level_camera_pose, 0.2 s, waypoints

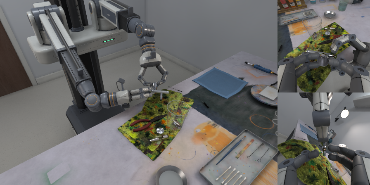R 39 467 588, 99 -8 15, 6 -68 -73, 20, tips 0 -19 130, 12 18 131, -12 18 131. L 54 448 607, 14 72 -68, -99 4 -16, 18, tips 0 18 129, 12 -17 131, -12 -16 131. Camera 543, -2 62 78, 100 3 0
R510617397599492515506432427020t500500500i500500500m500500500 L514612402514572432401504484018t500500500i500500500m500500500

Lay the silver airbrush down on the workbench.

L514612402514572432401504484003t500483491i500518489m500517490
